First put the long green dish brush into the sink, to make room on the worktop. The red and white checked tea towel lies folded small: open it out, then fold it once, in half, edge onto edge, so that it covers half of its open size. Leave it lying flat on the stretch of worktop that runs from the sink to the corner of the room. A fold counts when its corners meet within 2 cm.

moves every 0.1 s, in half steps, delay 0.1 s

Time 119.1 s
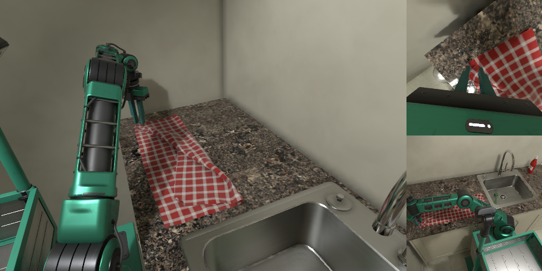C531 R417635502500600501594500467026e424554410

R460504512
R467516510
R475524509
R485518506
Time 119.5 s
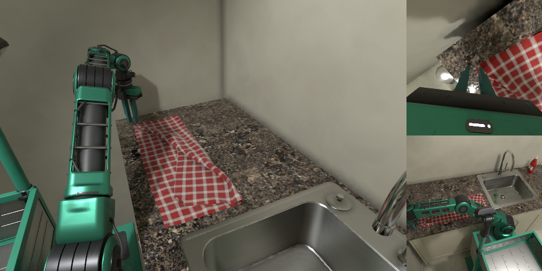C531 R408636505500600501594500467026e416558412

R493498502
R496462499
R501432493500498500500
R512428469500490500500
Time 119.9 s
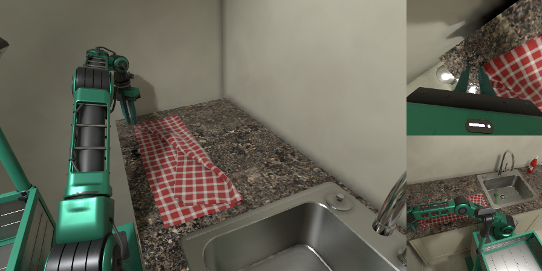C531 R407636505500600500594500467026e413559412

R530448442500484500503
R543470422500480500500
R546488412498476499500
R548494406498474499500
